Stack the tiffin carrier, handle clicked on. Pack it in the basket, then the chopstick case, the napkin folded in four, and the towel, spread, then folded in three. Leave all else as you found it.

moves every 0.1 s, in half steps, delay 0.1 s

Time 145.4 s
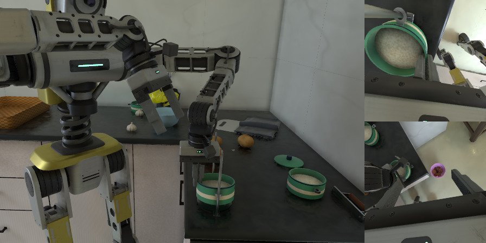C517 R497547396547587485470500405110e418501355 L515604427500600499400500498004e539518488

hold
L501500502509500499500
L501504504517500500500
L502508503517500500500
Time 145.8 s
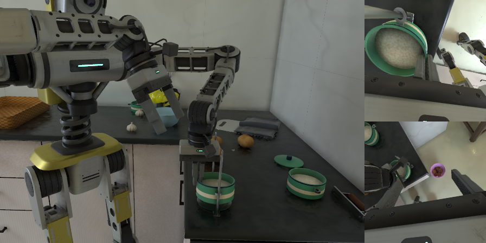C517 R497547396547587485470500405110e418501355 L515603427500600502400501498004e539518487

L502510503512500499500
L501512502
L501514502
L501510502
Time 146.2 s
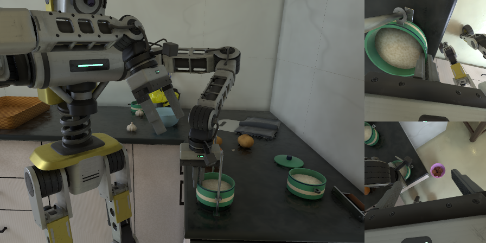C517 R497547396547587485470500405110e418501355 L515605428500599511400500498004e538519482

L501504502502500499500
hold
L500498500
L500498500500500500522
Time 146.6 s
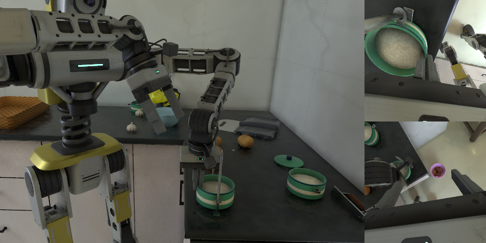C517 R497547396547587485470500405110e418501355 L515607428500599511400500498004e538520482

hold
hold
hold
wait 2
L500496500
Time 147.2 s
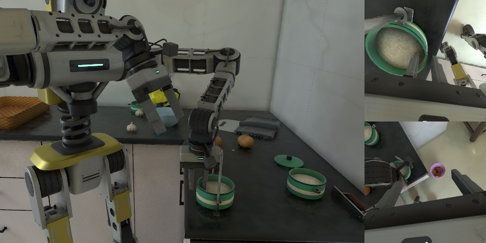C517 R497547396547587485470500405110e418501355 L515607428500599511400500498026e538520482

L500476500
L500448500e501468512
L497420499e500452517
L493400500e497448517
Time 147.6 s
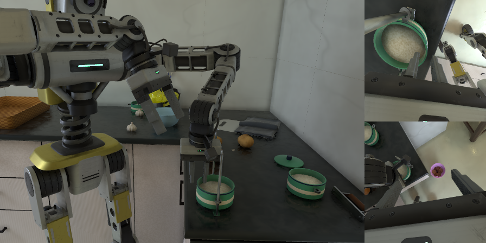C517 R497547396547587485470500405110e418501355 L515599428500599511400500498026e538516483

L491386501
L491378501
L479378502
L479388505500500500500e487450513
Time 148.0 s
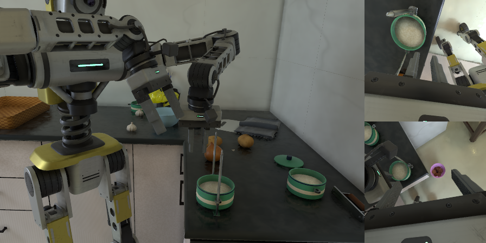C517 R497547396547587485470500405110e418501355 L513573428500599511400500498026e537505488

L527426515497500499500e494472538
L586466527496498501500e502502564
L618492536497498502500e504520567
L623500536496500501500e503524558
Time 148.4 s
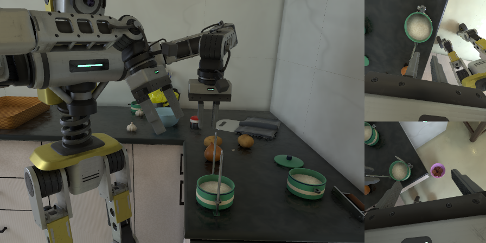C517 R497547396547587485470500405110e418501355 L523560432500600508400500497026e536499496

L620500535e501520548
L621502537497498499500e499516534
L623502536497498499500e500514524
L622504534496498498500e501512512
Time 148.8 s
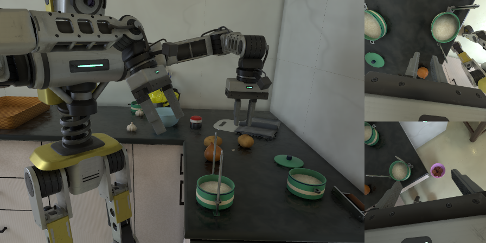C517 R497547396547587485470500405110e418501355 L550560440499600505400499497026e537504507

L622510534496500498500
L619520533496500498500
L609544530496498498500
L594570526
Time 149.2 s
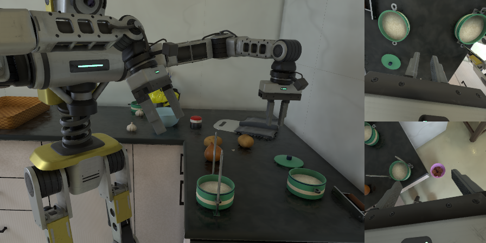C517 R497547396547587485470500405110e418501355 L576563447499600502400499496026e537507508

L573592519496500498500
L551600511e507534474
L532586508e504530478
L518562502
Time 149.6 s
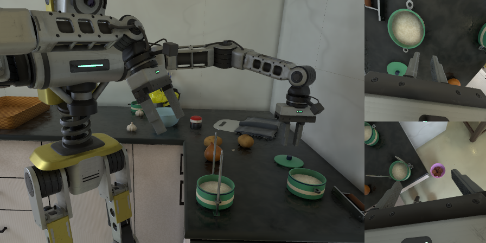C517 R497547396547587485470500405110e418501355 L590582452499600500400499495026e539515502

L507534500
L502510499499500498500
hold
hold
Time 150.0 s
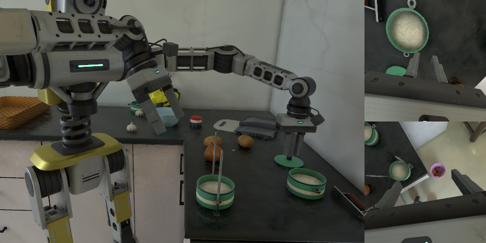C517 R497547396547587485470500405110e418501355 L591588452500600500400500495026e539518500

L499518488
L500538478
L501552473
L502556474
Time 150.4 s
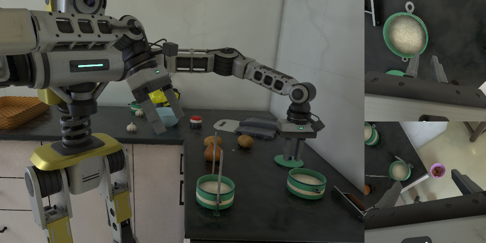C517 R497547396547587485470500405110e418501355 L591593449500600500400500495026e540520497

L501552480
L501544487
L499540496
L500536500
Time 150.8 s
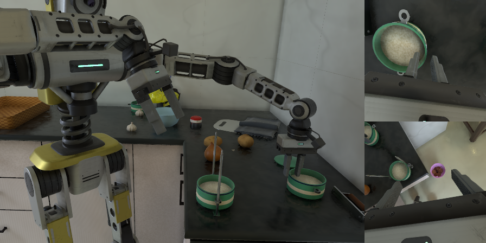C517 R497547396547587485470500405110e418501355 L591605445500600500400500495026e539528490

L500522500
hold
hold
L500500500
L500500500500500500474
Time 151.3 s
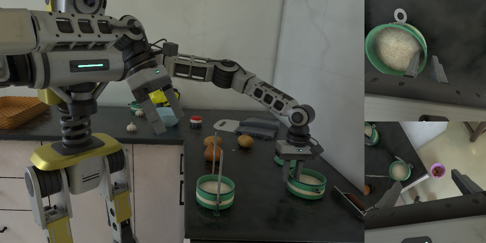C517 R497547396547587485470500405110e418501355 L591608445500600500400500496026e539530489

hold
hold
hold
hold
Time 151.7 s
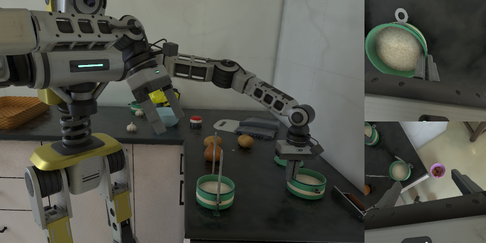C517 R497547396547587485470500405110e418501355 L591608445500600500400500495004e539530489

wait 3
L500496500
L500476500
L500448500e503462515
L500420500
L494402499
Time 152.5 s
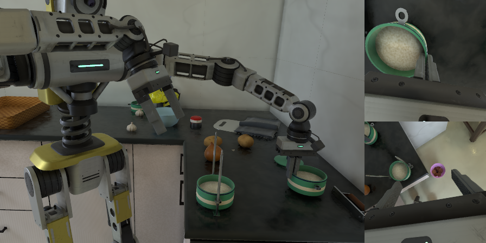C517 R497547396547587485470500405110e418501355 L591601445500600500400500495004e539523491

L466400492
L434408484
L409424479500502500500
L397440475e491464544
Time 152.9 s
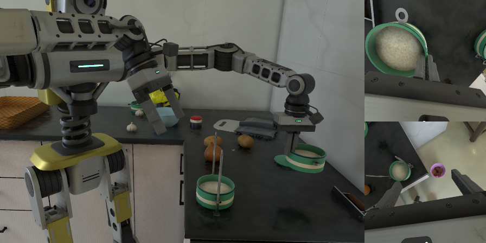C517 R497547396547587485470500405110e418501355 L584582443500600500400500495004e539515499

L388448474e493468529
L387448472501502502500e493474519
L387448472e494476509
L387450472500504500500e494474499
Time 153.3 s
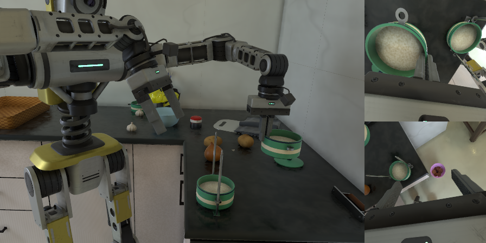C517 R497547396547587485470500405110e418501355 L561570438500600500400500497004e538508506

L386450473e495470489
L387450472
L386456470499502503500
L390468473
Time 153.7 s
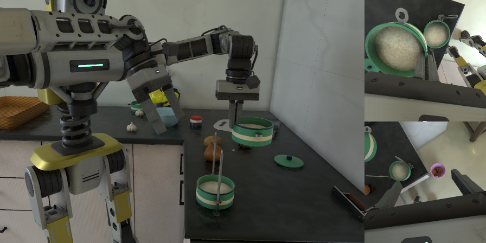C517 R497546396547587485470500405110e418501355 L536559432501600500400501498004e537502505

L411482478
L436494483
L464500490
Le497492492
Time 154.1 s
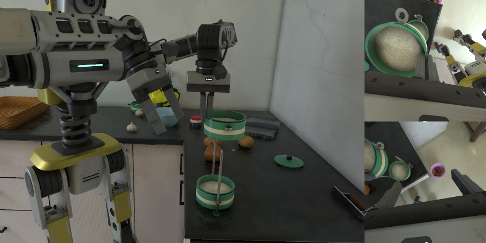C517 R497547396547587485470500405110e418501355 L517554428500600500400500499004e536498498

hold
hold
L501524497501498497500
L501550497499496496500
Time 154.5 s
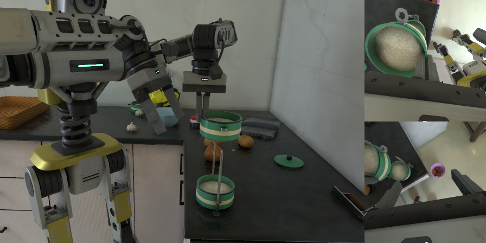C517 R497547396547587485470500405110e418501355 L515554427499600500400499499004e536497497

L501558497
L500550500
L500540500
L500530500
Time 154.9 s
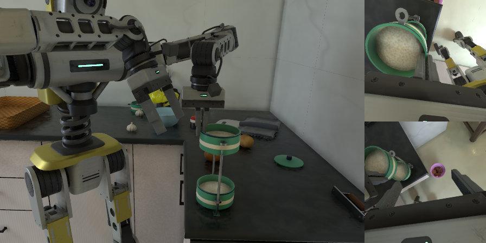C517 R497547396547587485470500405110e418501355 L516566427501600500400501498004e537502495

L500516500
hold
hold
L500502500
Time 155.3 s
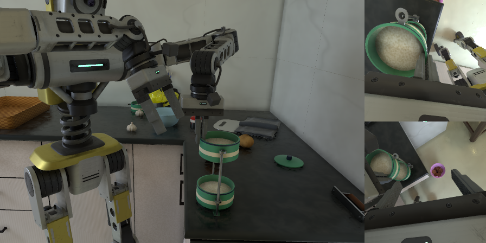C517 R497547396547587485470500405110e418501355 L516570427501600499400501497004e537504495

L500506500500500500500e499494503
L500510500
L500508500
L500506500
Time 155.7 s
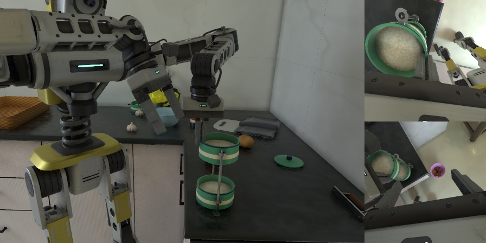C517 R497547396547587485470500405110e418501355 L516572427500600499400500497004e537503495

hold
hold
L499526503
L498550501
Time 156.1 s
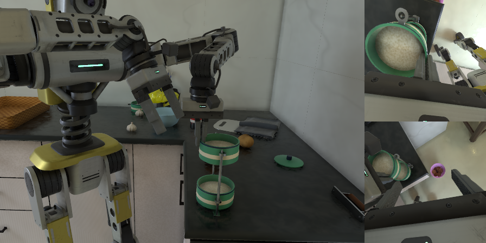C517 R497547396547587485470500405110e418501355 L516572427501600498400501497004e537503495

L498566501
L502568499
L502560499
L502550499
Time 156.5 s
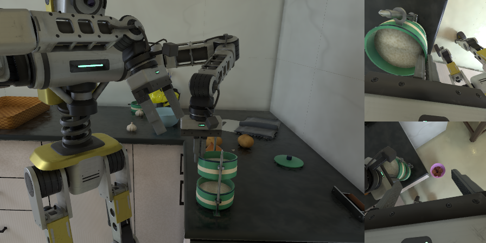C517 R497547396547587485470500405110e418501355 L515586427500600500400500497004e538509492

L502540499e502514492
L502528499500500500500e501504494
L502514499
hold
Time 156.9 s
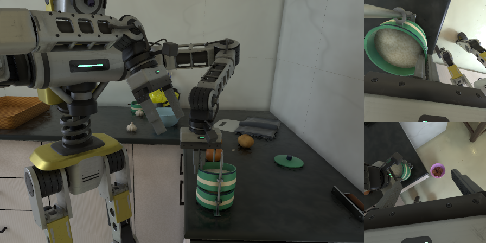C517 R497547396547587485470500405110e418501355 L515594427500600500400500497004e539513490

hold
L500496500
L500490500
L500484500
L500482500
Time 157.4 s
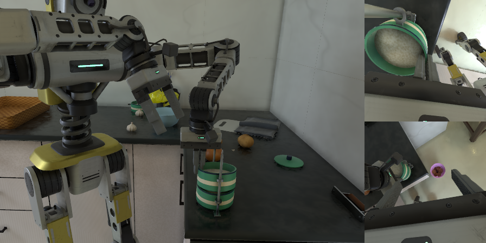C517 R497547396547587485470500405110e418501355 L515593427500600500400500497004e539512490

hold
hold
hold
L500500500512500499500
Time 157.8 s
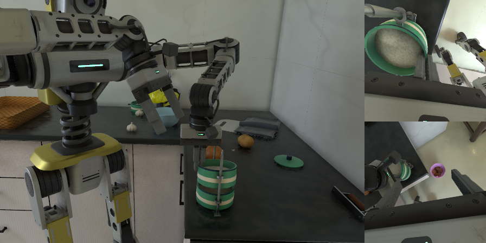C517 R497547396547587485470500405110e418501355 L515591427500600500400500497004e539512491

L499500503522500500500
L501502502522500500500
L501506502516500499500
L501512502509500499500
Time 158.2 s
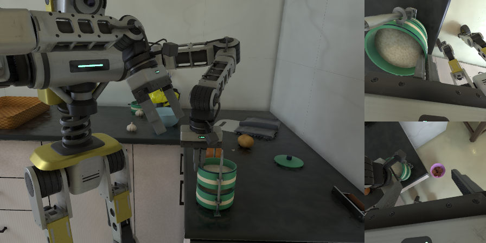C517 R497547396547587485470500405110e418501355 L515592427500599513400500497004e538512483

L501516502
L501512502
hold
hold
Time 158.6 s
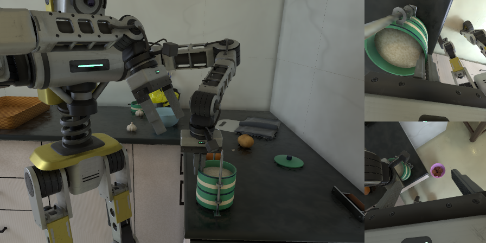C517 R497547396547587485470500405110e418501355 L515594428500599516400500497004e538513482

L500498500
L500500500500500500522
hold
hold
L500500500
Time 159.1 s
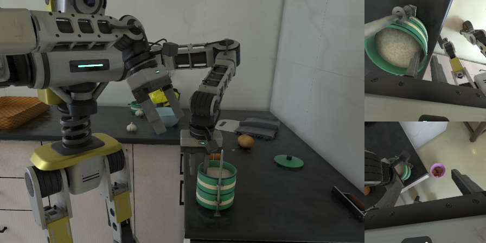C517 R497547396547587485470500405110e418501355 L515594428500599516400500497026e538513482

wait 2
L500496500
L500476500
L500452500
L496428501e495460511
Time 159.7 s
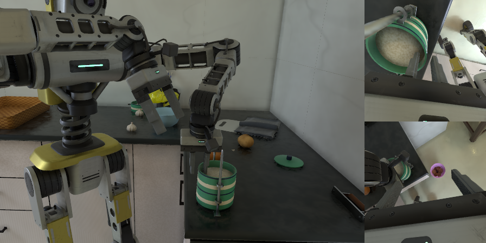C517 R497547396547587485470500405110e418501355 L515592428500599516400500497026e538512483

L490412499
L479400497
L475396502501498502500
L502412528500492500500
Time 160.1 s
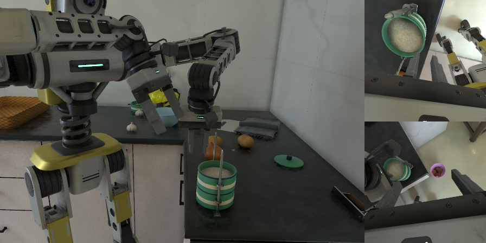C517 R497547396547587485470500405110e418501355 L513574427500599515400500497026e537503485

L538436554497486499500
L569460570494482499500e499500599
L582478575493480497500e495512607
L586484575493480497500e490524600
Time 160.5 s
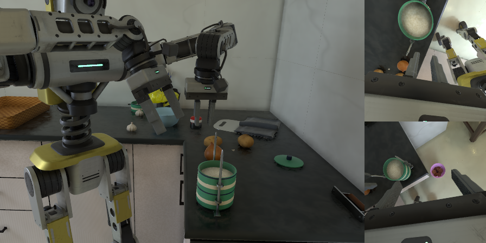C517 R497547396547587485470500405110e418501355 L520559437499599513401501488026e536499500

L586484575494482499500e486530591
L587484576494482499500e481528580
L587484576494480499500
L589484575495480496500
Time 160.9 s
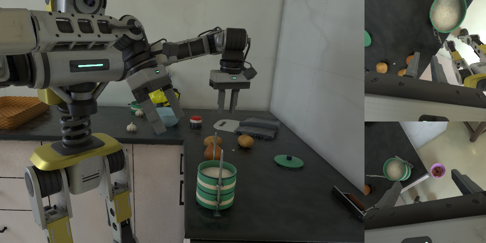C517 R497547396547587485470500405110e418501355 L538555454498600507403500474026e533505521

L588484573495480496500
L580486569496482498500
L573488562496484498500
L556490547496488498500
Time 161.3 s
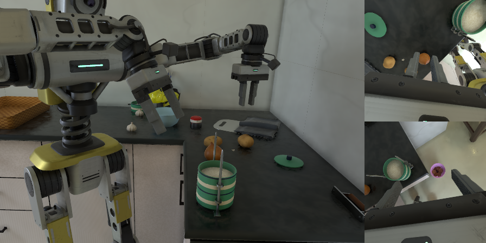C517 R497547396547587485470500405110e418501355 L557551470499600502408500460026e529511533

L536492531499492498500
L519496514
hold
hold
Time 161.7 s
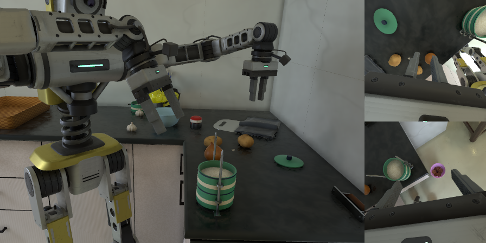C517 R497547396547587485470500405110e418501355 L565550477499600501411500454026e528513535

hold
hold
L500500500 B500500505
B500500513
B500500523
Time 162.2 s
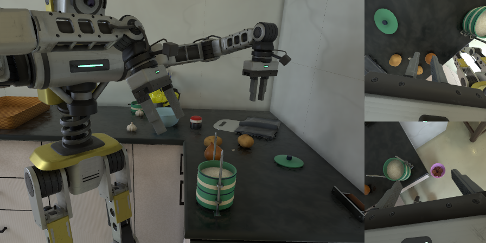C517 R497547396547587485470500405110e419501355 L565550477500600501411500454026e527513536

L499500503 B500500532
R501500502 B500500540
B500500548
L501500502 B500500555
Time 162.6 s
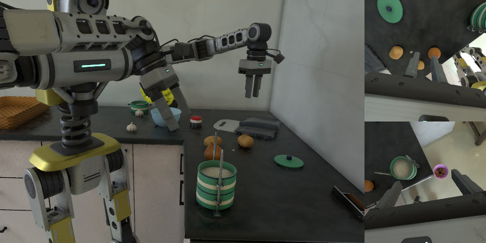C517 R503547404549587490479500402110e429501355 L564550491500600501416500446026e520513546

B500500562
B500500568
L498500501 B500500573
R501500502 B500500576
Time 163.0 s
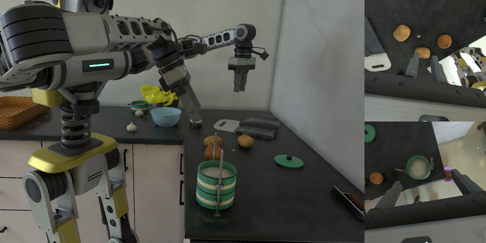C517 R513547421550587499497500400110e449501360 L556550518499600501427500431026e504513564

B500500578
B500500580
B500500581
B500500580
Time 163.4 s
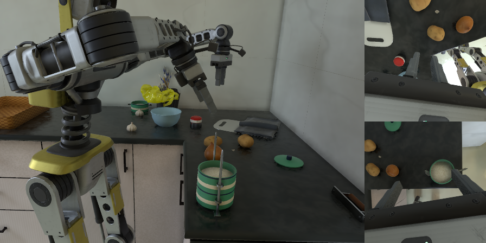C517 R521547446548587510521500402110e474501371 L540550550499600500445500416026e478513582

B500500578
L500500500 B500500576
B500500572
B500500566
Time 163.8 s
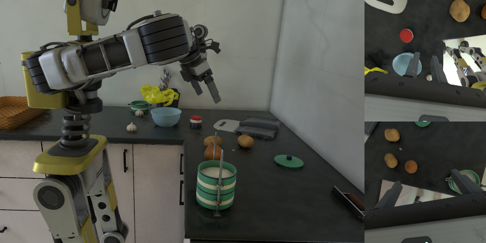C517 R523547471545587522544500410110e495501387 L516550577499600500467500406026e449513593

B500500560
B500500554
B500500547
R499500498 L502500499 B500500539
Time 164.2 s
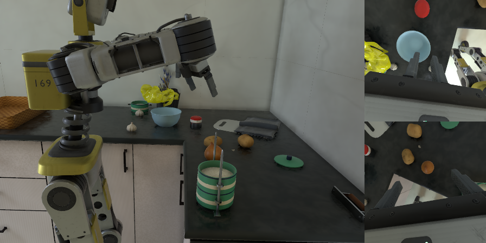C517 R520547493539587530561500421110e510501406 L491550595499600500487500401026e420513597

R501500497 B500500530
B500500520
L502500499 B500500511
R501500497
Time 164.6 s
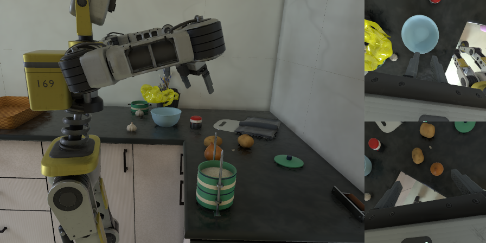C517 R517547501537587533567500426110e514501412 L481550601499600500495500400026e412513597

L502500499
hold
hold
hold
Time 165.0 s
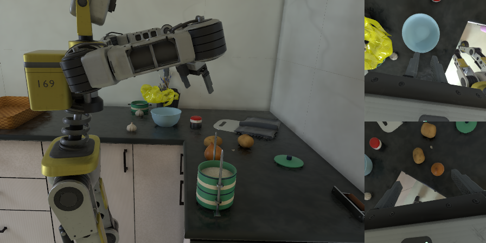C517 R517547501537587534568500426110e514501412 L481550601499600500495500400026e412513597

L486508514
L469518533
L449530553
L436538567
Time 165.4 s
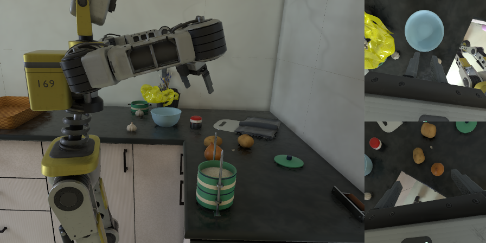C517 R517547501537587534568500426110e514501412 L476552606499600500495500400026e409515597

L428542575500502500500
L424544577
L422544581
L422544581
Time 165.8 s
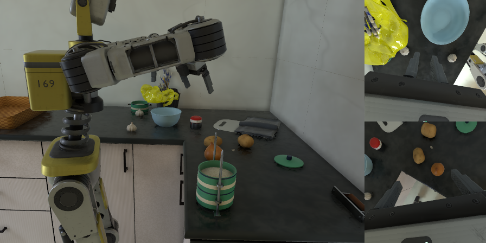C517 R517547501537587534568500426110e514501412 L458563625499600500494500400026e395524595

L422546581
L424546580502502499500e477518491
L424544580e487516495
L425544579e496508498
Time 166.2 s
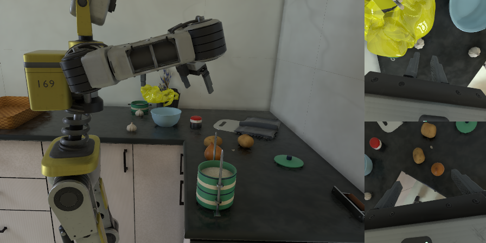C517 R517547501537587534568500426110e514501412 L443572640500600500494500400026e390527593

L429542574e503500501
L438536566
L454526550
L472516533
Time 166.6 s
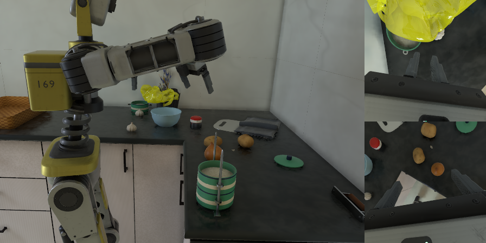C517 R517547501537587534568500426110e514501412 L428581656500600499494499400026e392527594

L487508516
hold
hold
hold
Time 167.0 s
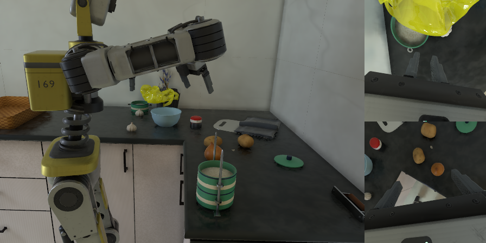C517 R517547501537587534568500426110e514501412 L426582658500600500494500400026e393526594

hold
L503500501
hold
hold
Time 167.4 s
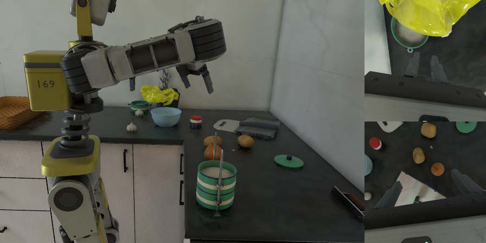C517 R517547501537587534568500426110e514501412 L426582658500600500494500400026e393526594

hold
hold
hold
hold
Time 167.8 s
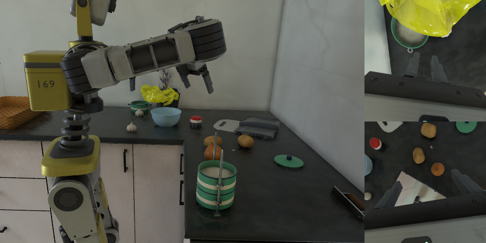C517 R517547501537587534568500426110e514501412 L426582658500600500494500400026e393526594

hold
hold
hold
hold
